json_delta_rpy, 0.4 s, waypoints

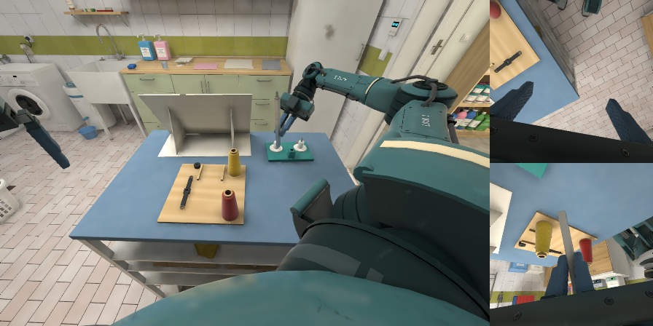R 383 -506 185, 5 66 -75, -99 -4 -10, 11. L 460 69 318, 0 0 -100, 0 100 0, 110. Base. Head -44 42. Camera 90 -58 509, 54 -52 -67, -69 -72 0

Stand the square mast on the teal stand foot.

{"right": {"position": {"x": -19.7, "y": -64.8, "z": -25.8}, "rotation": {"roll": 9.6, "pitch": -0.9, "yaw": -29.7}, "grip": 0.00}, "left": {"position": {"x": -0.1, "y": 0.1, "z": 0.0}}, "base": {"forward": 0.1, "left": 0.0, "turn_left": 0.0}}
